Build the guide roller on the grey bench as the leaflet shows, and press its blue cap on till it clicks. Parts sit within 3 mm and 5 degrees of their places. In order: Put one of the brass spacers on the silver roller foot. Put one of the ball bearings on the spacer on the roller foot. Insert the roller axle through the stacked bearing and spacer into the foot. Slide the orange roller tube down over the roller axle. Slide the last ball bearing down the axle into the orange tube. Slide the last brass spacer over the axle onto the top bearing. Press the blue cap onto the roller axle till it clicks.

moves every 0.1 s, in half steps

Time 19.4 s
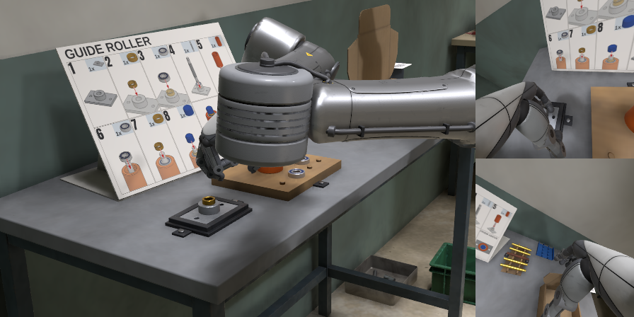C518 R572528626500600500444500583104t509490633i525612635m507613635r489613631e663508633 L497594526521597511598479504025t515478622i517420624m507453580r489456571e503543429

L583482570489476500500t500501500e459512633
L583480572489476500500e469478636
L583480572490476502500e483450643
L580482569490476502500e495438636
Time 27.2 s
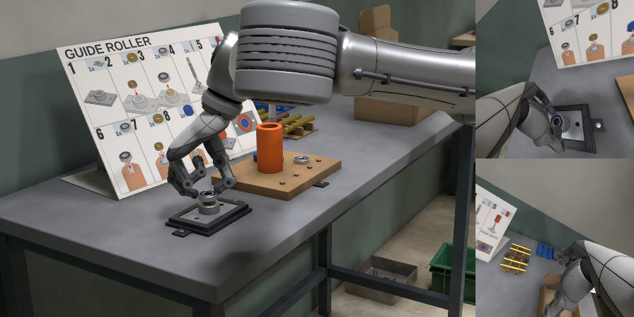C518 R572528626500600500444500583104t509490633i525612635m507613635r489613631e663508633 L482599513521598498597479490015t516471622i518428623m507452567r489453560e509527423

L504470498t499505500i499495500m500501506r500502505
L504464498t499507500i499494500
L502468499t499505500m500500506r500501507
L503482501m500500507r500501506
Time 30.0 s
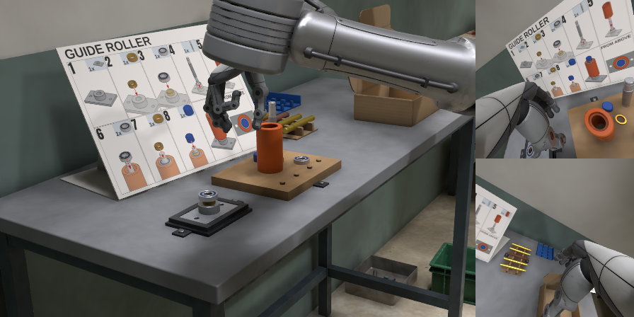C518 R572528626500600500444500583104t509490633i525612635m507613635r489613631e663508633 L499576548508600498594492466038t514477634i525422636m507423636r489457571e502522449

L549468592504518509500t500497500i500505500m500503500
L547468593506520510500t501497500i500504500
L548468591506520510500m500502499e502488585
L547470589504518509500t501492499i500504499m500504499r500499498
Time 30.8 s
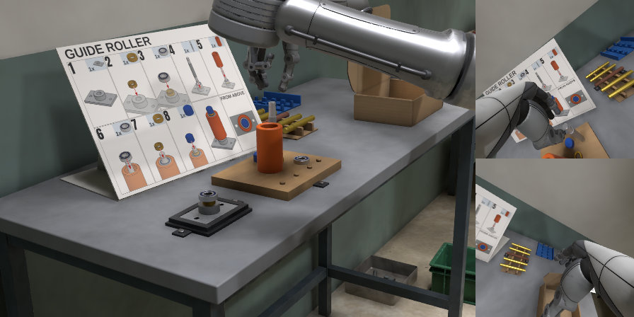C518 R572528627500600500444500583104t509490633i525612635m507613635r489613631e663508633 L515568582495600502583505444029t515472634i526427635m507427635r489456571e503519482

L505522507
L501514497
hold
hold
hold
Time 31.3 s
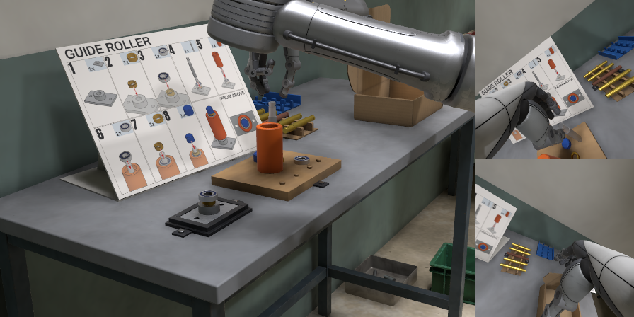C518 R572528626500600500444500583104t509490633i525612635m507613635r489613631e663508633 L515570582495600503583505444029t515472634i526426635m507427635r489456571e502521483

L501516497
L500536496
L500554496e493528505
L501562497e492534507
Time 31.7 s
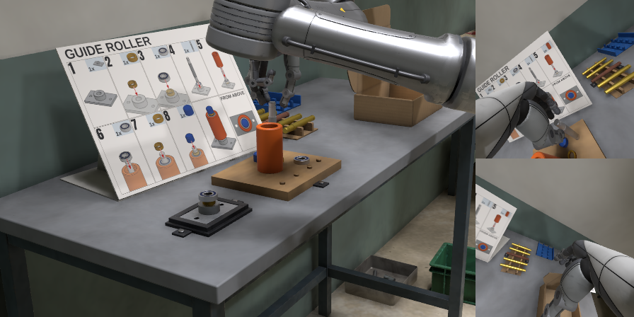C518 R572528626500600500444500583104t509490633i525612635m507613635r489613631e663508633 L515577582495600503583505444029t515472634i526426635m507427635r489456571e501525484

L501560497e491536506
L501552497e494532507
L502536499
L502522499
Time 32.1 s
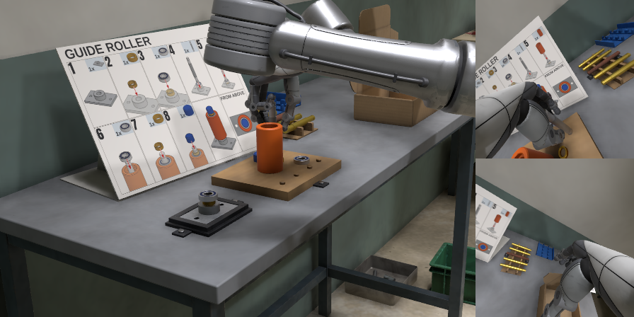C518 R572528626500600500444500583104t509490633i525612635m507613635r489613631e663508633 L515588582496600503583505444029t515472634i526426635m507427635r489456571e500530485

L501510497
hold
hold
hold
L502498499t501497500i500503500m500503500
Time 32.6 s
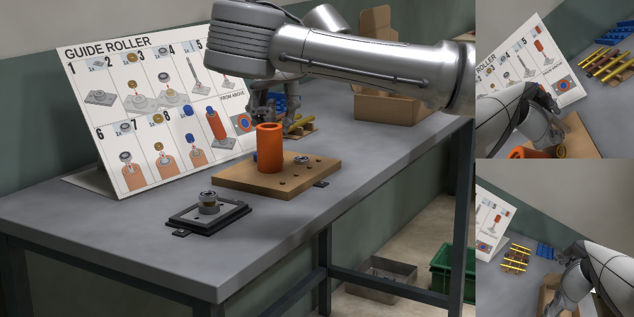C518 R572528626500600500444500583104t509490633i525612635m507613635r489613631e663508633 L515590582495600503583505444029t515472634i526426635m507427635r489456571e500531485

Lt501495500i500505500m500504500
Li500505500m500504500
Lt501496500i500505500m500504500
Lt501497500i500505500m500504500
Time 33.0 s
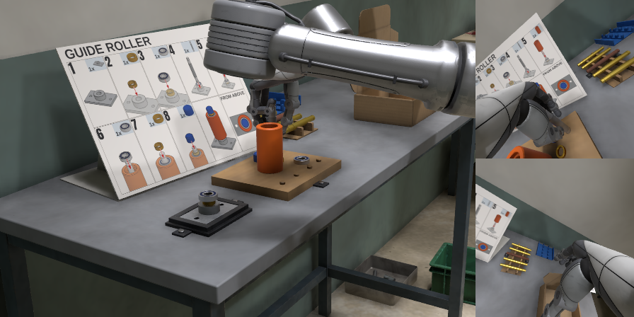C518 R572528626500600500444500583104t509490633i525612635m507613635r489613631e663508633 L515590582495600503583505444017t516466634i526433635m507432635r489456571e500531485

Lt500497500i500505500m500504500
Lt501497500i500505500m500505500
Lt501497500i500505500m500505500
Lt501496500i500505500m500502500
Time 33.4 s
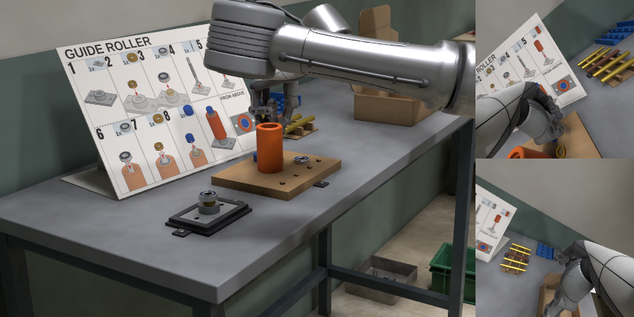C518 R572528626500600500444500583104t509490633i525612635m507613635r489613631e663508633 L515590582495600503583505444010t516464634i526439636m507437636r489456571e500531485

Lt500501500i500506500m500499500
Lt500497499i499502499m500502499
Lt501491497i499503498m500506498r500500498
Lt501488497i499503498r500500497
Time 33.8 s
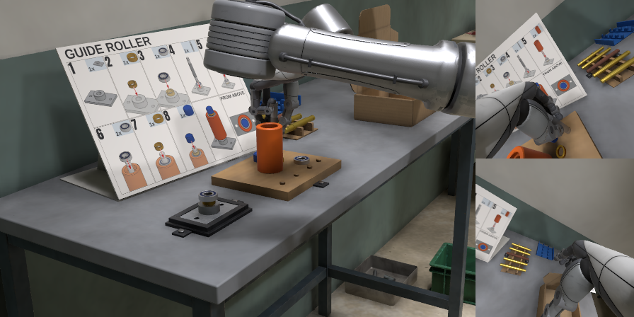C518 R572528626500600500444500583104t509490633i525612635m507613635r489613631e663508633 L515590582495600503583505444008t516463634i526441635m507437635r489456570e500531485

Lt501489497r500500497
L501494497t501490497i499504498r500500497
L501486497t501490497r500500497
L502474499t501490497m499506497r500500497
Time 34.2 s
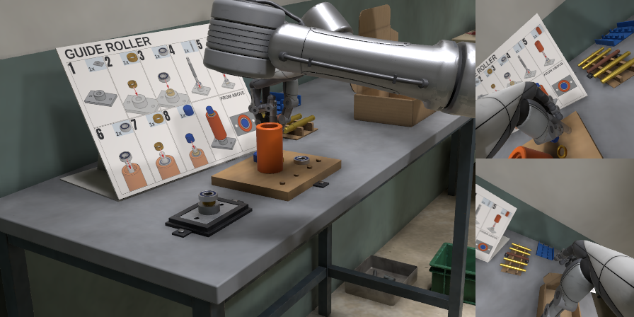C518 R572528626500600500444500583104t509490633i525612635m507613635r489613631e663508633 L515588582496600503583505444008t516462634i526441635m507437636r489456566e500531484

L502460499t501490497i499505499r500499497
L504440498t501489497m500507497r500499497
L502418499t501487496i499505498m500507497r500499497
L498402490t501486496i498505498r500499497e512446487
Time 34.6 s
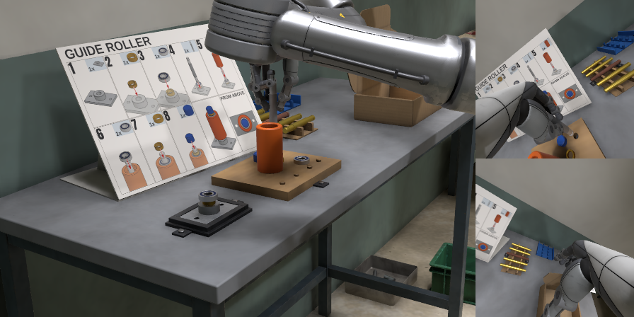C518 R572528626500600500444500583104t509490633i525612635m507613635r489613631e663508633 L515575582496600503583505444007t516462634i526441635m507437636r489455562e501525484

L489398472t501486496e511446468
L479410448t501487495m500508496r500499499e506456441
L466432423t501487496i499506498r500499499e501472418
L458456407t501487496e500486399
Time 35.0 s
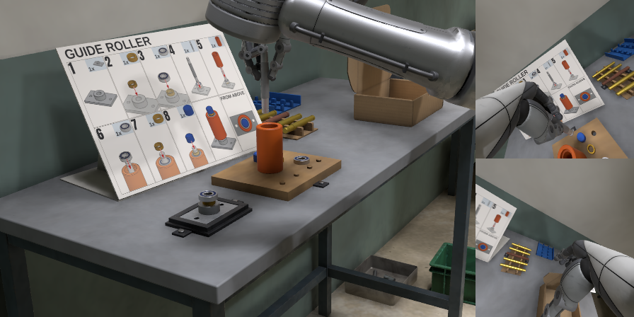C518 R572528626500600500444500583104t509490633i525612635m507613635r489613631e663508633 L510559570495600503583506444007t516462634i525441635m507437635r489454560e503516471

L455474400t501487496e501498392
L455490395t501487496e506506387
L455494395t501487496e512508387
L455498395t501487495i499505498e521508388
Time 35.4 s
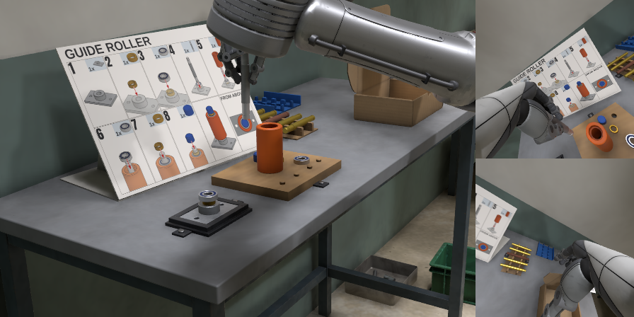C518 R572528626500600500444500583104t509490633i525612635m507613635r489613631e663508633 L500557549495600503583506444007t516462634i526441635m507437635r489454560e504516447

L456496397t501487495
L454498398t501487495
L454498398t501487496
L457512401t500487496
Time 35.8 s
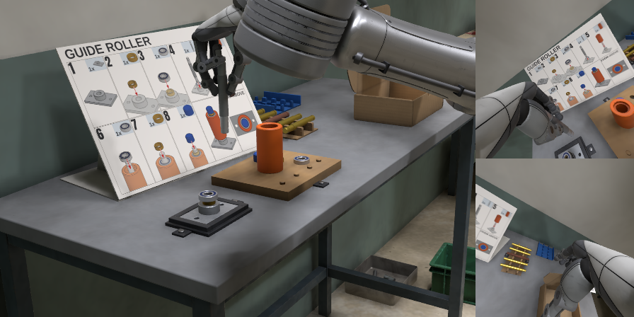C518 R572528626500600500444500583104t509490633i525612635m507613635r489613631e663508633 L490557527495600503583506444007t516462634i526442635m507437635r489454560e512518424

L460532408t500487496
L467556425t501487496
L480572450t501487496
L491570473t501487496
